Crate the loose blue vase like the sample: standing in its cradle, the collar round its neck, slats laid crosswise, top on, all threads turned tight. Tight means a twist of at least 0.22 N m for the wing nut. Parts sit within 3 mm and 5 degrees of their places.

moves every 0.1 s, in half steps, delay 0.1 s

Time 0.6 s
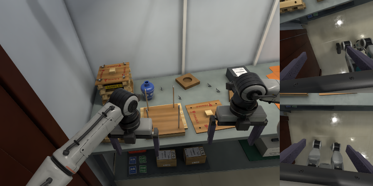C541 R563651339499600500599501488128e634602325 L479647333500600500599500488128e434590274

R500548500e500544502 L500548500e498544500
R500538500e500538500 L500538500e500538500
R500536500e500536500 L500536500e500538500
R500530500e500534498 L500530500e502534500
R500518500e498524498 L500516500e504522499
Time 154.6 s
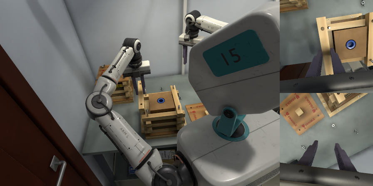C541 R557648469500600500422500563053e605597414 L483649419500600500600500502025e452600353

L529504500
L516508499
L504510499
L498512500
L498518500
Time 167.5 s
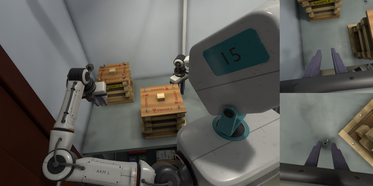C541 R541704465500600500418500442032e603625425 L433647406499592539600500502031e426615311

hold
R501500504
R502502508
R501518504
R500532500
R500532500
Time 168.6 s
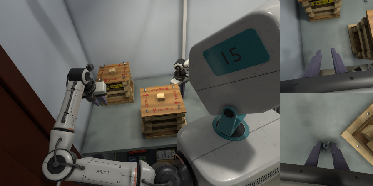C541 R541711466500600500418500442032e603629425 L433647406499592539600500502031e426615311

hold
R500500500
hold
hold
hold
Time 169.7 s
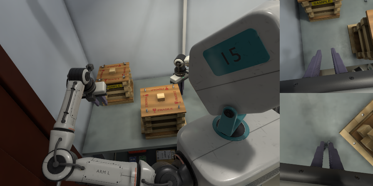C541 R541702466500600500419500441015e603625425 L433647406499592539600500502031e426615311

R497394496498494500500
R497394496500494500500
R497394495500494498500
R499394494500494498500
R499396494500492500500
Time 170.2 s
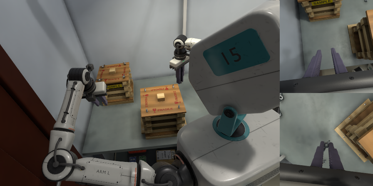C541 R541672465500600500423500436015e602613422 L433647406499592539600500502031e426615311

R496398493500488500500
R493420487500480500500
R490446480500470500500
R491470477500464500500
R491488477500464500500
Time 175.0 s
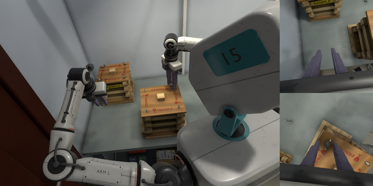C541 R524660438500600500536500407044e594606417 L433647406499592539600500502031e426615311

R471500520
R477500539
R488500543
R501502536
R525502532
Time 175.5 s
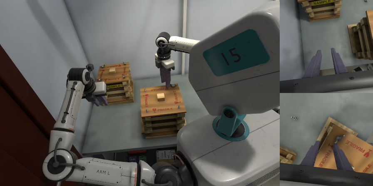C541 R517659445500600500536500407044e583608414 L433647406499592539600500502031e426615311

R556500534
R566500523
R552500506
R531500479e544486507
R522500459
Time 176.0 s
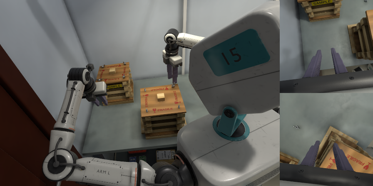C541 R527660452500600500536500407044e594608418 L433647406499592539600500502031e426615311

R513500452
R500500461
R475500468
R445500468
R434500477
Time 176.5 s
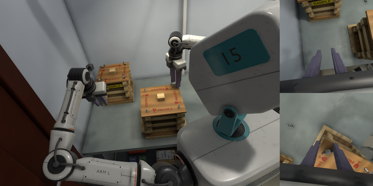C541 R529660441500600501536501407044e599605418 L433647406499592539600500502031e426615311

R450500494
R469500519
R476500542
R485502548
R500502539
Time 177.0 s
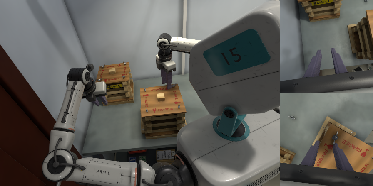C541 R517660443500600500536500407044e585607415 L433647406499592539600500502031e426615311

R527500531
R557500531
R568500521
R552500504
R531500481
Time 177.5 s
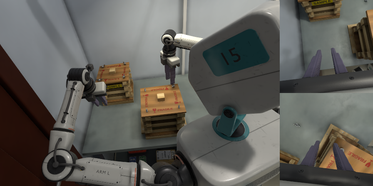C541 R526660451500600500536500407044e591608418 L433647406500592539600500502031e426615311

R525500460
R515500454
R500500461
R473500469
R443500469
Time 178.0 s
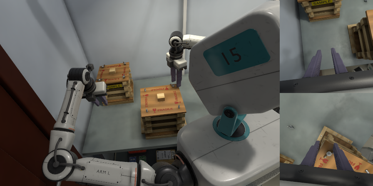C541 R531660443500600501536501407044e601606419 L433647406500592539600500502031e426615311

R434500477
R450500494
R469500521
R478500541
R487502546
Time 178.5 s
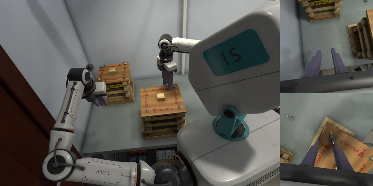C541 R518660440500600500537500407044e587607416 L433647406499592539600500502031e426615311

R499502537
R525500532
R557500531
R568500521e565490519
R552500506
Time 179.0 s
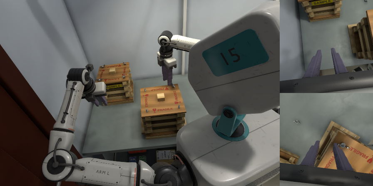C541 R522660450500600500536500407044e588609417 L432647406500592539600500502031e426615311

R531500481
R523500461
R513500452
R500500459
R475500468
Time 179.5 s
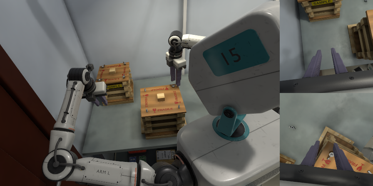C541 R531660445500600501536501407044e601606419 L433647406500592539600500502031e426615311

R445500468
R434500477
R448500494
R469500521
R478500541
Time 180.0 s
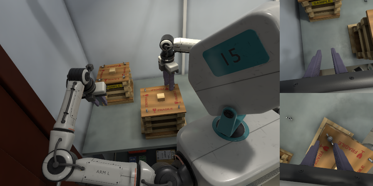C541 R519660438500600500537500407044e590606416 L432647406499592539600500502031e426615311

R487502546
R500502539
R525500532
R555500532
R568500521
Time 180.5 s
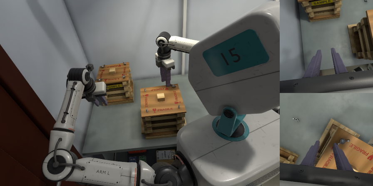C541 R518661449500600500536500407043e584609415 L432647406500592539600500502031e426615311

R554500505
R531500481
R523500461
R513500452e531486500
R500500461
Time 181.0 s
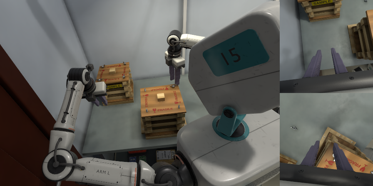C541 R531661447500600501536501407043e599607419 L433647406500592539600500502031e426615311

R482500473
R464500483
R463500489
hold
hold
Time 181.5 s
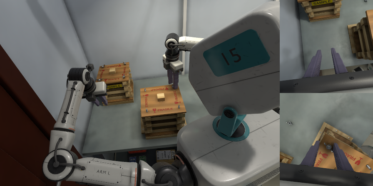C541 R526661441500600500537500407044e596606418 L433647406499592539600500502031e426615311

hold
R505500493
R509500486500500500460
R508500490500500500460
R502500498500500500460
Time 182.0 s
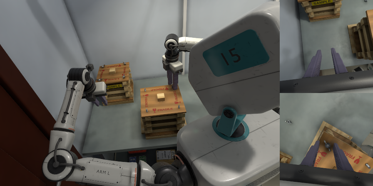C541 R526661439500600500537500407044e597606418 L433647406500592539600500502031e426615311

R498500500500500500462
hold
hold
R500500500500508500500
R500500500500544500500
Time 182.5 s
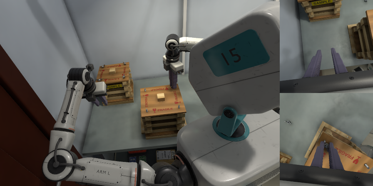C541 R526661439500600500537500407015e598605418 L433647406499592539600500502031e426615311

R500500500500582500500
R500500500500598500500
R500500500500600500500
R500500500500600500500e500480490
R500500500500602500500
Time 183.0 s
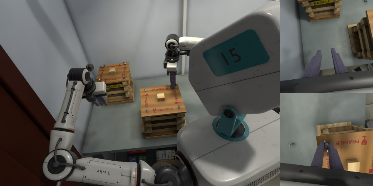C541 R526661439500600500467500406015e597603417 L433647406499592539600500502031e426615311

R500500500500602500500
R500500500500602500500
R500498498500602500500
R500498498500602500500
R498498498502602500500
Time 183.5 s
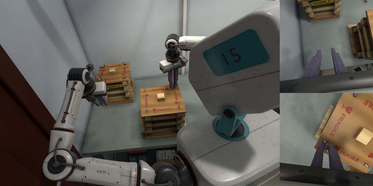C541 R527661439500600500407500464015e597599414 L433647406499592539600500502031e426615311

R498498498502604500500e495478485
R498498500500604500500
R498498500500602500500
R498498500500604500500
R498498500500598500500
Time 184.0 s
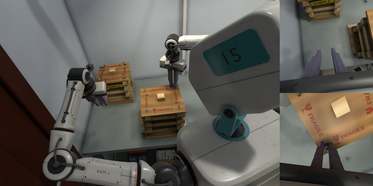C541 R527661439500600500423500563015e596594411 L433647406499592539600500502031e426615311

R498498500502562500500
hold
R498498500500506502500
hold
hold
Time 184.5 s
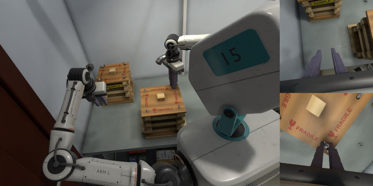C541 R527661439501600500459500591015e595592409 L433647406499592539600500502031e426615311

R498498500500530502500e496488491
R498498500500554500500
R498498500500540500500
hold
hold
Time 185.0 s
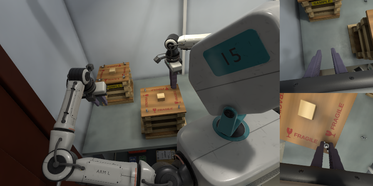C541 R527661439500600500480500598015e595590408 L433647406499592539600500502031e426615311

R498498500500534500500
R498498500502558500500
R498498502502548502500
hold
hold
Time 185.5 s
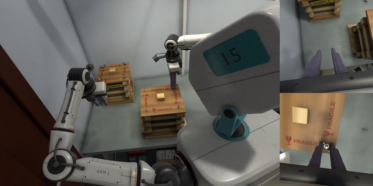C541 R526661438500600500500500600022e594589406 L433647406499592539600500502031e426615311

R501498504500514500514
hold
hold
hold
hold
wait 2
